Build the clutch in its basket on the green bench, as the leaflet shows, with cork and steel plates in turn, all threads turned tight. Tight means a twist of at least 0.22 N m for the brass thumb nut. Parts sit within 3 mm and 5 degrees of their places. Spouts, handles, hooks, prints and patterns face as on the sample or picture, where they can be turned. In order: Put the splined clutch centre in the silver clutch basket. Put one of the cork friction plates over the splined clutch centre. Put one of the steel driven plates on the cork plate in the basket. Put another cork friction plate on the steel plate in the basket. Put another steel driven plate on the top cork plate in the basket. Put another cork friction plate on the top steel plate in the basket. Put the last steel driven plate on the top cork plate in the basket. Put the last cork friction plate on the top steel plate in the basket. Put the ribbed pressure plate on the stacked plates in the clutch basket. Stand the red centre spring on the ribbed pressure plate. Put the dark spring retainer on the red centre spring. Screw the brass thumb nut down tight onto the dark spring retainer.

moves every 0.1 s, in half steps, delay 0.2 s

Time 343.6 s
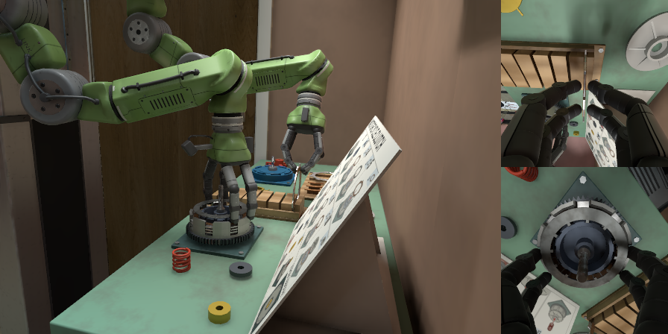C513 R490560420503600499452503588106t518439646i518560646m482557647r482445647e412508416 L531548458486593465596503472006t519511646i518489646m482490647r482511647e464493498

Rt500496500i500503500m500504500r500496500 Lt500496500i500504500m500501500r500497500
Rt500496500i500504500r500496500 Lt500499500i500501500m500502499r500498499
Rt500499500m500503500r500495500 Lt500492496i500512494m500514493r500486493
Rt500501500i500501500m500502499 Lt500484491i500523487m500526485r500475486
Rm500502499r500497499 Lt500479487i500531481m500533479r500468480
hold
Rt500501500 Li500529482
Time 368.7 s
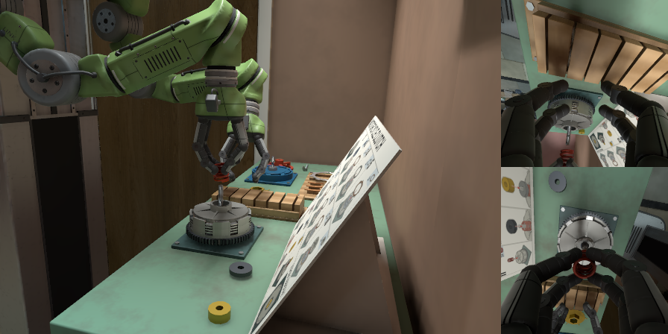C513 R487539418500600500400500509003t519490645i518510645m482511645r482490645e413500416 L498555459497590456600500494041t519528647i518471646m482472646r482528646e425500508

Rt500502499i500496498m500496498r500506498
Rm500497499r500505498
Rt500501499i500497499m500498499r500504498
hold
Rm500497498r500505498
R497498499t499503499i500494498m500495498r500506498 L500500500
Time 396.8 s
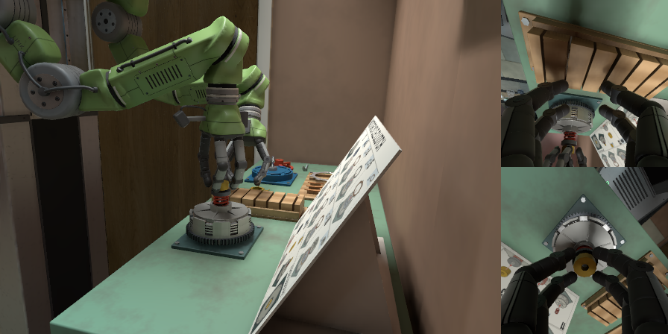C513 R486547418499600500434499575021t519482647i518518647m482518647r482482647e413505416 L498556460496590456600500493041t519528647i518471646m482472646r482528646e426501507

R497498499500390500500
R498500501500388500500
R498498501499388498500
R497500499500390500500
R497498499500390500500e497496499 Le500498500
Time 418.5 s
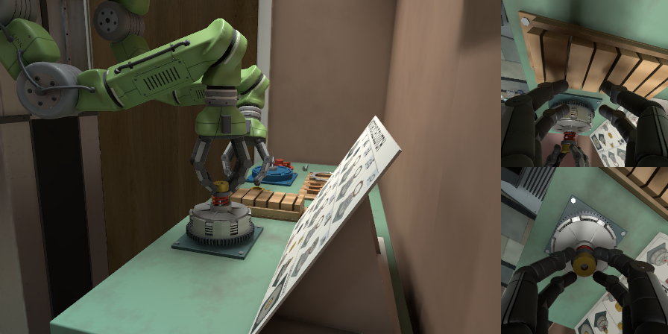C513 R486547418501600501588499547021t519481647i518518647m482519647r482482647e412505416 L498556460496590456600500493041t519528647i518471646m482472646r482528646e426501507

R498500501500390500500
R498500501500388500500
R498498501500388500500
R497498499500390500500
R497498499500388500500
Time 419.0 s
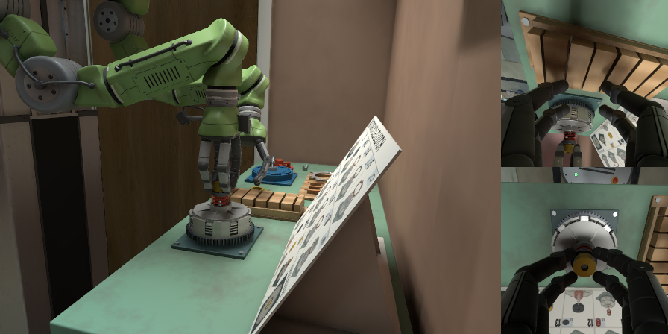C513 R486547418499600501503499600020t519482647i518518647m482519647r482482647e412502415 L498556460496590456600500493041t519528647i518471646m482472646r482528646e426501507

R497500499500388500500
R498498501500390500500
R498498501500390500500
R498498501499388498500
R497500499499388498500
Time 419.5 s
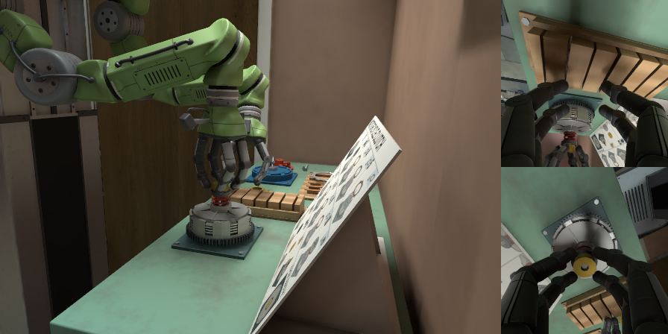C513 R486547418499600500421499562020t519482647i518518647m482519647r482482647e412499416 L498556460496590456600500493041t519528647i518471646m482472646r482528646e426501507

R497500499500388500500
R498498501500390500500
R500498500500388500500
R497500499500388500500
R497500499502390499500
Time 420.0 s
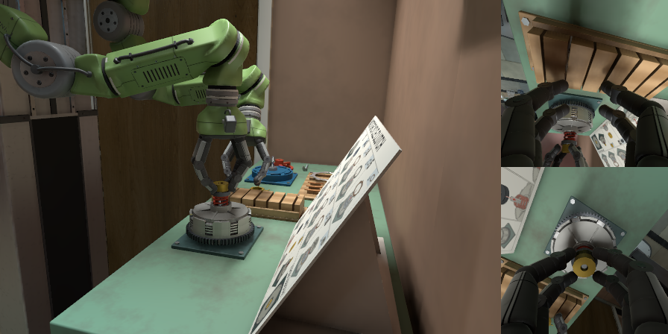C513 R486547418499600499412499453020t519482647i518518647m482519647r482482647e410496416 L498556460496590456600500493041t519528647i518471646m482472646r482528646e426501507

R497498499500390500500
R498498501500390500500
R497500499500388500500
R497500499500388500500
R498498501500392500500
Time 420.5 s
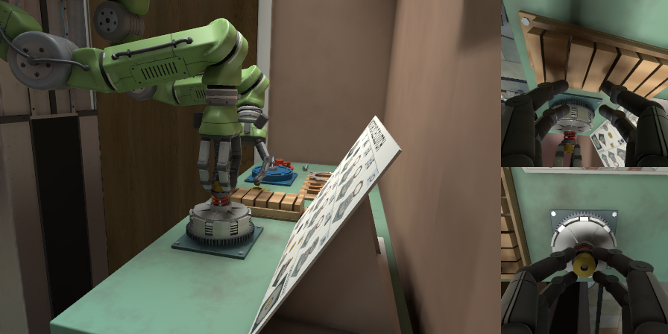C513 R486547418500600499496499400020t519482647i518518647m482519647r482482647e409492416 L498556460496590456600500493041t519528647i518471646m482472646r482528646e426501507

R498498501500402500500
R497498499502438499500
hold
hold
R500500500500500500500
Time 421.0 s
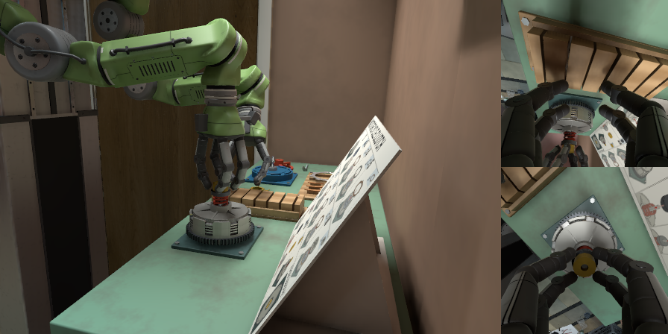C513 R486547418501600500567499426020t519482647i518518647m482519647r482482647e409489416 L498556460496590456600500493041t519528647i518471646m482472646r482528646e426501507

hold
hold
R497498499500504500500t500503500i500497500m500497500r500503500
R497498499500508500500t500506500i500495500m500495500r500505500
R498498501500512500500i500495500m500495500r500505500
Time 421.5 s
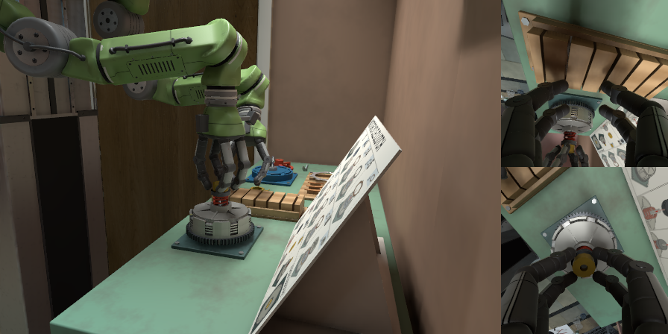C513 R486548418501600500568500427020t519482647i518518647m482519647r482482647e409488415 L498556460496590456600500493041t519528647i518471646m482472646r482528646e426501507

R498498501500514500500t500506500i500495500m500495500r500505500
R497500499499522498500t500506500i500495500m500495500r500505500
R497500499499534498500t500501500i500495500m500495500r500501500
R497500499500564500500i500497500m500499500e501496502 Le500502500
R498500501500594500500t500506497i500494497m500493497r500507497
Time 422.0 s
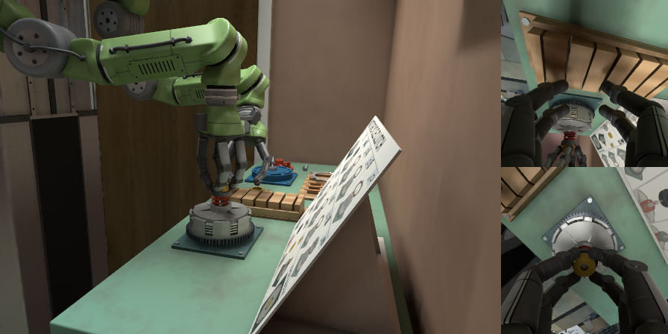C513 R486547418501600500558499419007t519489647i518512647m482513647r482487647e409488416 L498556460496590456600500493041t519528647i518471646m482472646r482528646e426501507

R498500501500608500500t500511495i500488494m500488494r500513494
R498498501500612500500t500514494i500484492m500483492r500518492
R498496501500612500500r500516493
R498496501500610500500i500486493
R498496501500612500500
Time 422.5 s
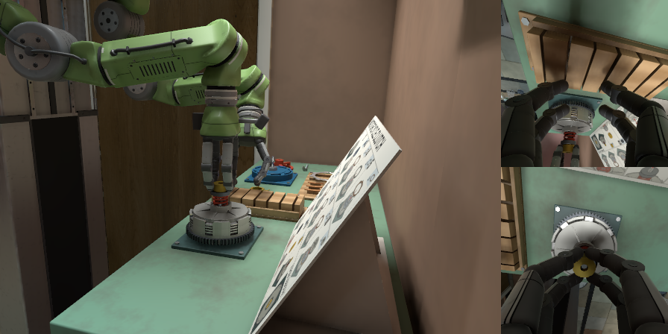C513 R486548418500600499469499405000t519493646i518508646m482509645r482491646e409491416 L498556460496590456600500493041t519528647i518471646m482472646r482528646e426501507

R497496499500612500500
R500496500500612500500
R500496500500612500500
R497496499499610498500
R497496499499610498500
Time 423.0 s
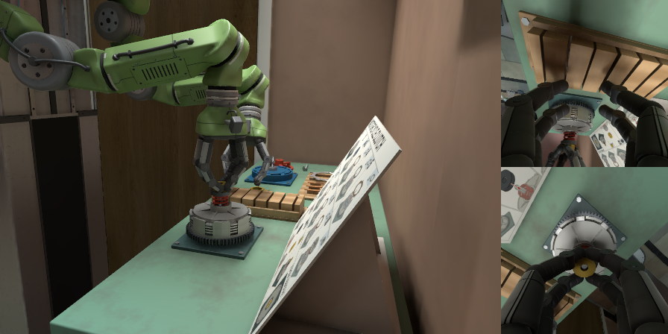C513 R486548418499600500402499480000t520494645i518508646m482509645r482491646e410494416 L498556460496590456600500493041t519528647i518471646m482472646r482528646e426501507

R500496500500612500500
R500496500501612502500
R497494499500612500500
R497494499500604500500t499507497i500489495m500489495r500512495
R500496500500568500500t499506498i500491496m500490496r500510496
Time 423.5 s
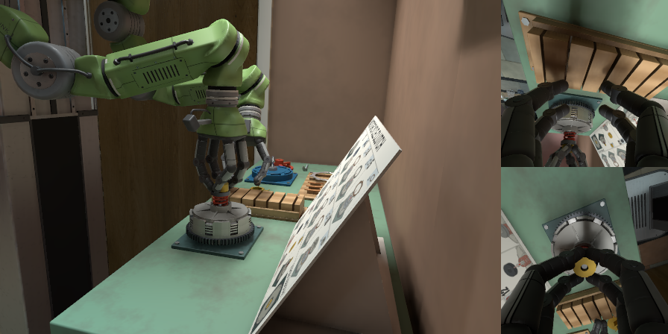C513 R486548418499600500426499567000t520494645i518508646m482509646r482492646e411498416 L498556460496590456600500493041t519528647i518471646m482472646r482528646e426501507

R499496498500528500500t498506497i500489495m500489495r500511495
R499494498500508500500t498507496i500488494m500487494r500513494
Rt498508496i500487494m500486493r500514493
hold
Rr500513493
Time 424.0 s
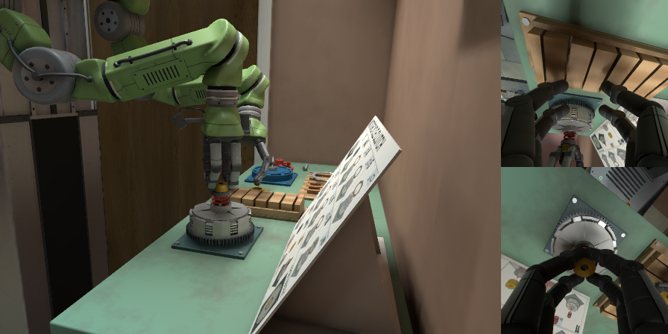C513 R486548418499600501469499595000t520494645i518508645m482509646r482492646e411499415 L498556460496590456600500493041t519528647i518471646m482472646r482528646e426501507

R498496501500508500500
R497496499500544500500
R499496498500576500500
R499496498500560500500
hold
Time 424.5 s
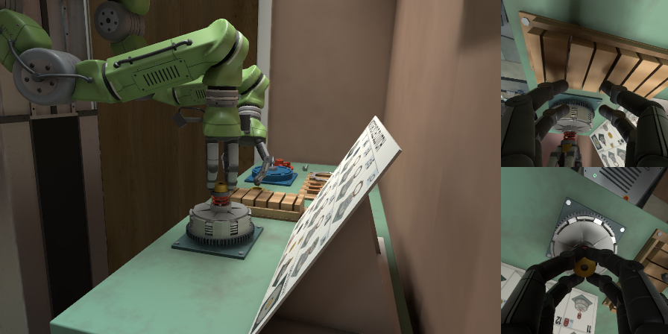C513 R486548418499600501498499600000t520494645i518507645m482509646r482492646e411500415 L498556460496590456600500493041t519528647i518471646m482472646r482528646e426501507

hold
hold
R497494499500546500500
R497494499500584500500
R497494499500562500500
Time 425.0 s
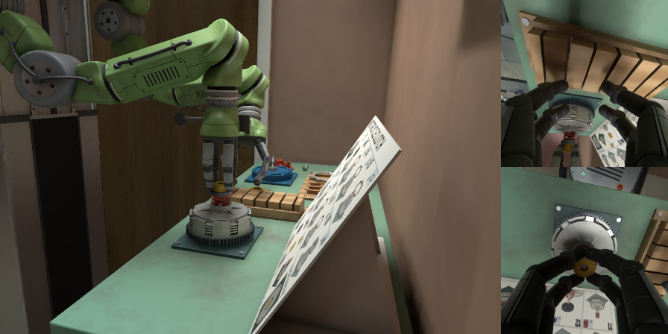C513 R486548418500600501512499599000t520494645i518507646m482509646r482492646e411501415 L498556460496590456600500493041t519528647i518471646m482472646r482528646e426501507

R497494499500524500500
hold
hold
R499494498500514500500
R497494499500526500500
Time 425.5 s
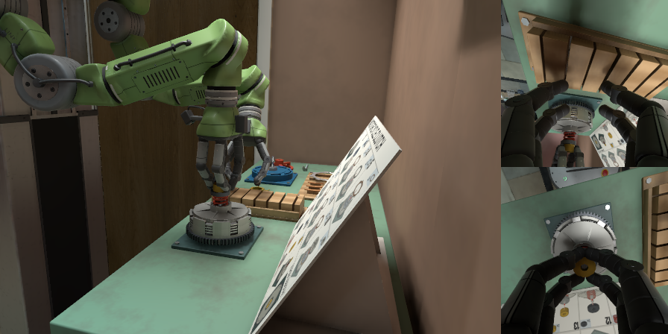C513 R486548418500600501547499588000t520494645i518507646m482509646r482492646e411502415 L498556460496590456600500493041t519528647i518471646m482472646r482528646e426501507

R497494499500520500500
hold
hold
R497494499500516500500
R497494499500528500500
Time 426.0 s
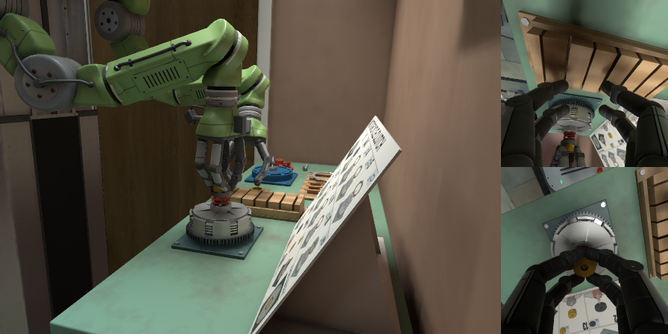C513 R486548418500600501556499583000t520494645i518507646m482509646r482492646e411502415 L498556460496590456600500493041t519528647i518471646m482472646r482528646e426501507

R497494499500520500500
hold
hold
R497494499500516500500
R497494499500528500500
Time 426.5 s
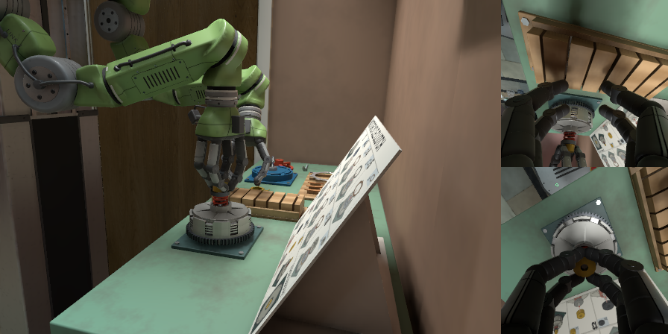C513 R486548418500600501566499575000t520494645i518507646m482509646r482492646e411503415 L498556460496590456600500493041t519528647i518471646m482472646r482528646e426501507

R497494499500522500500
hold
hold
R497494499500516500500
R497494499500526500500
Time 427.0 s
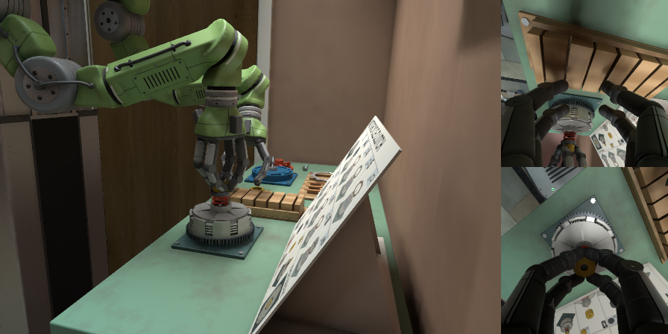C513 R486548418500600501575499566000t520494645i518507645m482509646r482492646e411503415 L498556460496590456600500493041t519528647i518471646m482472646r482528646e426501507

R497494499500520500500
hold
hold
R497494499500516500500
R497494499500528500500
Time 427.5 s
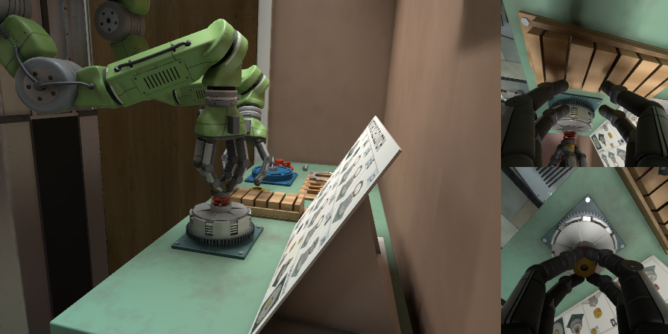C513 R486548418500600501582499557000t520494645i518507645m482509646r482492646e411503415 L498556460496590456600500493041t519528647i518471646m482472646r482528646e426501507

R497494499500522500500
hold
hold
R497494499500516500500
R497494499500528500500
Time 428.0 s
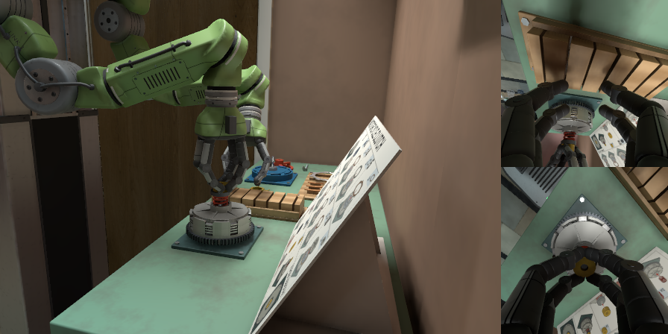C513 R486548418500600501589500546000t520494645i518507645m482509646r482492646e411504415 L498556460496590456600500493041t519528647i518471646m482472646r482528646e426501507

R497494499500520500500
hold
hold
R497494499499518498500
R497494499500528500500
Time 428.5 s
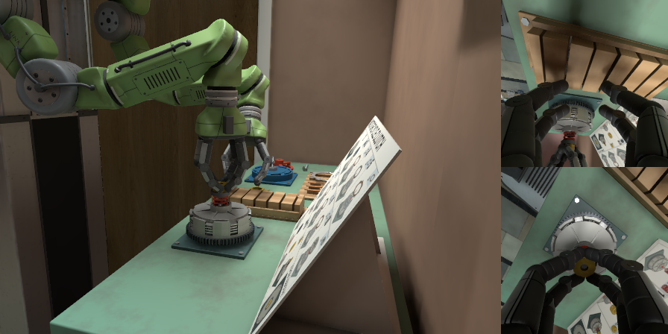C513 R486548418500600501593500536000t520494645i518507645m482509646r482492646e411504415 L498556460496590456600500493041t519528647i518471646m482472646r482528646e426501507

R497494499500522500500
hold
hold
R497494499500516500500
R497494499500528500500
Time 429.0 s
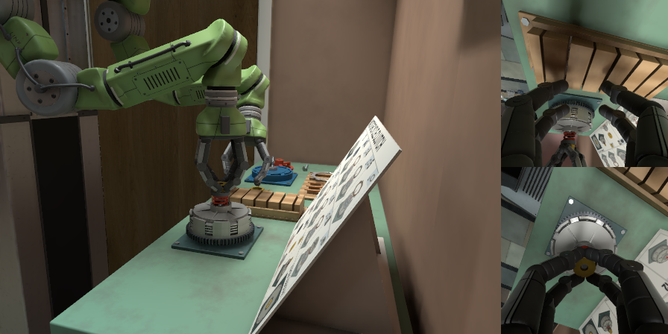C513 R486548418500600500597500524000t520494645i518507645m482509646r482492646e411504416 L498556460496590456600500493041t519528647i518471646m482472646r482528646e426501507

R497494499500522500500
hold
hold
R497494499502516499500
R497494499500528500500
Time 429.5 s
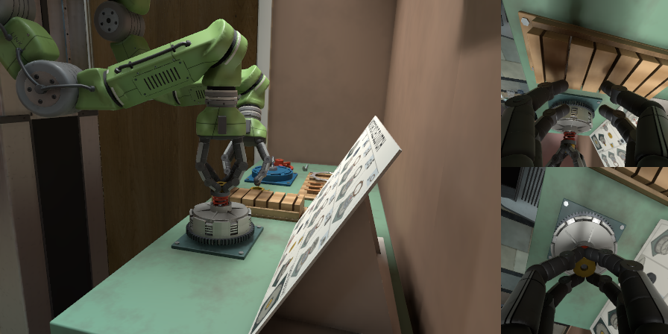C513 R486548418500600500599500512000t520494645i518507645m482509646r482492646e411505416 L498556460496590456600500493041t519528647i518471646m482472646r482528646e426501507

R497494499500522500500
hold
R497494499
hold
Rt499507496
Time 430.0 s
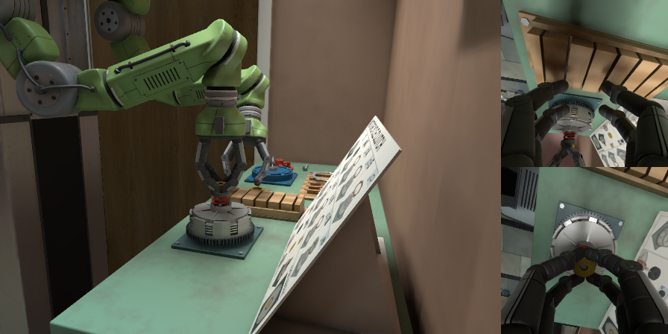C513 R486548418501600500600499502000t520495645i518506645m482509646r482493646e411505416 L498556460496590456600500493041t519528647i518471646m482472646r482528646e426501507

R497494499500504500500t499501498i500496496m500493496r500506496
R497494499500502500500t499489501i500509500m500506500r500493500
Rt499481502i500518501m500515501r500484501
Rt499480502i500520502m500516501r500481502
Rt499485501i500518501m500513501r500483501
Rt500495500i500507500m500506500r500493500
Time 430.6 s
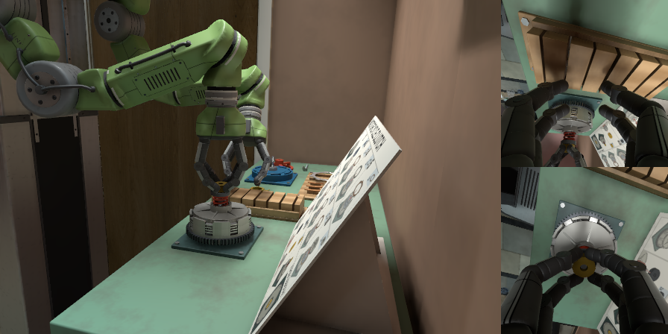C513 R487547418501600500600499503010t519486646i518512645m482514645r482488645e412505416 L498556460496590456600500493041t519528647i518471646m482472646r482528646e426501507

Rt500501500i500501500m500501500r500499500
hold
Rt500502500
hold
Rt500497500i500502500m500503500r500497500
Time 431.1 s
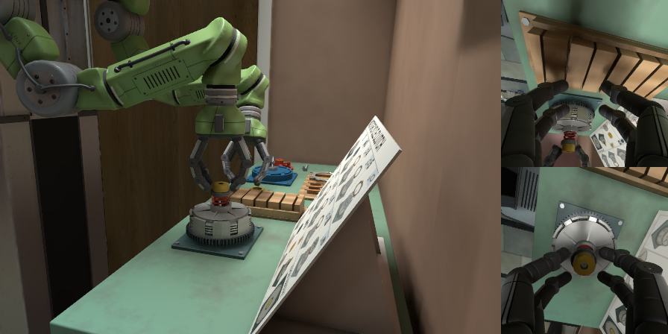C513 R486547418500600500600500501035t519475647i518526646m482525646r482474647e412505416 L498556460496590456600500493041t519528647i518471646m482472646r482528646e426501507

R497490499499498498500t500491500i500508500m500509500r500492500
R496478498499498496500r500492500
R490464490498494489500r500494500
R482452478494490485500i500503500
R472456466491486480500
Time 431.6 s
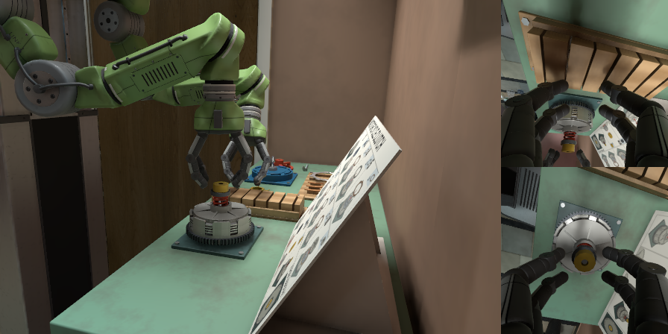C513 R486544417503600500600497502049t519467647i518532646m482532646r482468647e411504416 L498556460496590456600500493041t519528647i518471646m482472646r482528646e426501507

R465466453489484474500
R461482447488482472500
R460494445488482472500
R464500452489484474500
R470500457491486477500
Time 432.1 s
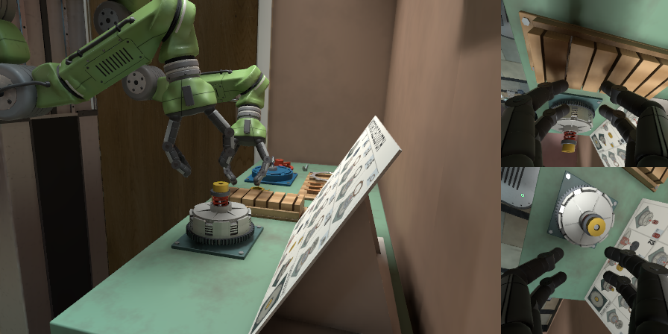C513 R478535404528596493594473520051t519466647i518534646m482534646r482466647e390507415 L498556460496590456600500493041t519528647i518471646m482472646r482528646e426501507

R480500470494490485500
R486500483496496491500
R493500493497498495500
hold
hold
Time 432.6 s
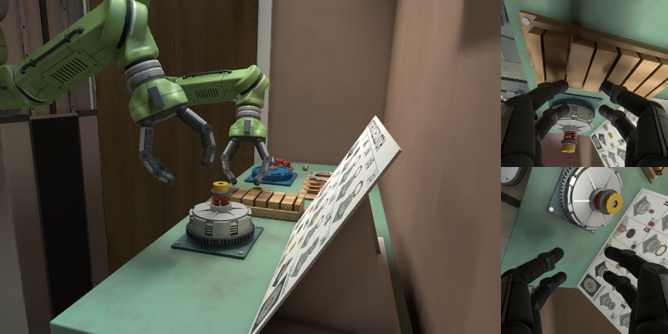C513 R473535397542591491588462528051t519466647i518534646m482534646r482466647e378507418 L498556460497590456600500493041t519528647i518471646m482472646r482528646e426501507

hold
hold
hold
hold
hold
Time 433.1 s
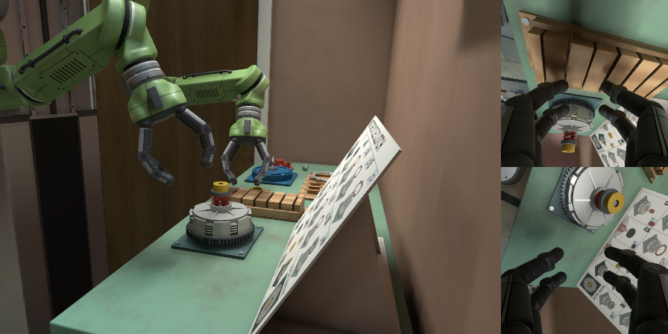C513 R473535397542590491588462529051t519466647i518534646m482534646r482466647e377507418 L498556460497590456600500493041t519528647i518471646m482472646r482528646e426501507

hold
hold
hold
hold
hold
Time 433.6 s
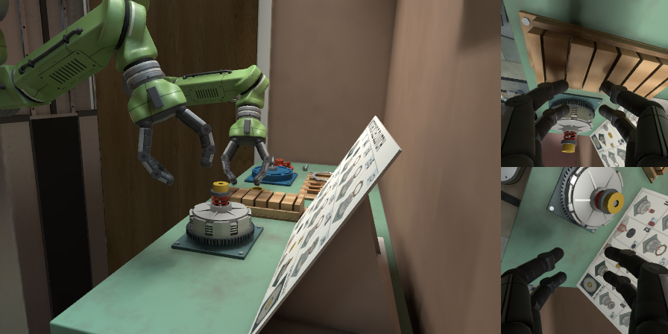C513 R473535397542590491588462529051t519466647i518534646m482534646r482466647e377507418 L498556460497590456600500493041t519528647i518471646m482472646r482528646e426501507

done
